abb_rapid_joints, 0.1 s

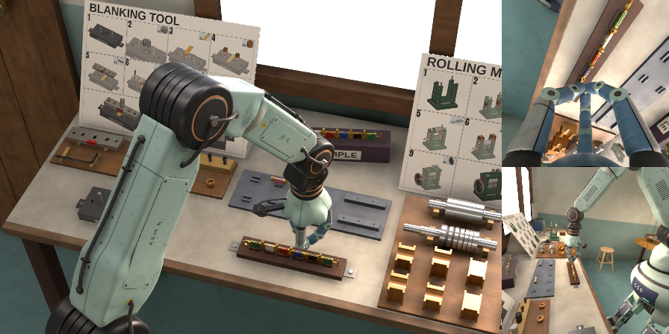R joints 33 28 109 9 36 -32, 373 -259 871, 0 1 -100, 99 -14 0, 1, tips 0 -9 146, 7 4 146, -7 4 146. Torso joints 255. Camera -641 -396 2171, 67 16 -73, 18 -98 -5
MoveAbsJ [33.3,28.1,108.9,8.8,36.1,-32.2], vmax, fine, tool0;
g_MoveTo 0.8;
Set_thumb [0.0,-8.6,146.2];
Set_index [7.1,3.9,145.8];
Set_middle [-7.4,4.1,145.8];
Set_torso [255.0];

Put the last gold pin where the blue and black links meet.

MoveAbsJ [33.4,28.2,109.5,9.0,35.4,-32.5], vmax, fine, tool0;
g_MoveTo 0.0;
Set_thumb [0.0,1.0,140.8];
Set_index [-3.2,-2.9,139.6];
Set_middle [4.6,-2.3,138.6];
